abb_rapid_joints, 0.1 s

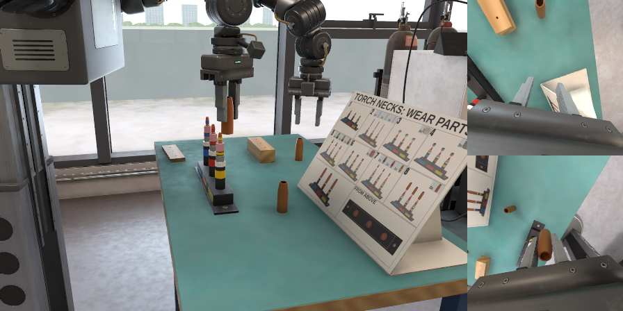R joints 110 20 -109 130 -69 7 62, 401 -146 249, 0 0 -100, -68 -73 0, 25. L joints 100 4 -130 63 -58 26 -142, 645 133 170, 0 0 -100, 91 -42 0, 46. Torso joints 833. Base. Camera 358 -921 414, 7 95 -31, 100 -7 1
T_ROB_R: MoveAbsJ [110.2,20.2,-108.5,130.3,-69.4,7.3,61.5], vmax, fine, tool0;
T_ROB_R: g_MoveTo 24.8;
T_ROB_L: MoveAbsJ [100.3,3.8,-129.8,62.8,-58.1,26.2,-141.8], vmax, fine, tool0;
T_ROB_L: g_MoveTo 45.7;
Set_torso [832.6];
Set_base [0.0,0.0,0.0];

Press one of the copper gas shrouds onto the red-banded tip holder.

T_ROB_R: MoveAbsJ [110.4,20.1,-108.4,130.5,-69.5,7.4,61.8], vmax, fine, tool0;
T_ROB_R: g_MoveTo 13.5;
T_ROB_L: MoveAbsJ [100.3,4.1,-129.7,63.3,-58.0,25.8,-141.7], vmax, fine, tool0;
Set_base [0.8,0.0,0.2];
